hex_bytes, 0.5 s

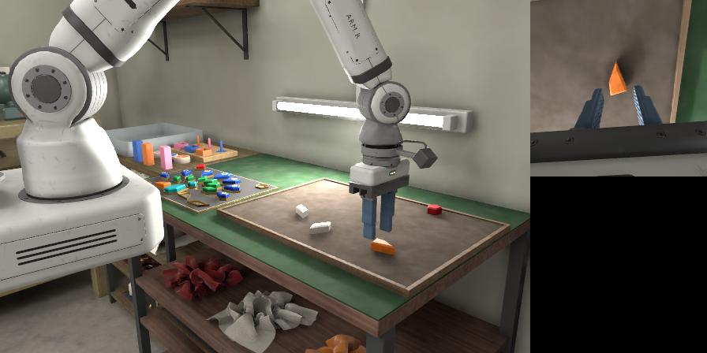R 193 304 725, 0 100 0, -76 0 -65, 39. Base. Camera 355, -1 27 96, 100 3 0

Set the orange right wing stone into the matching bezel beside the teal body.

7F67FF8CC800800800A56800800800
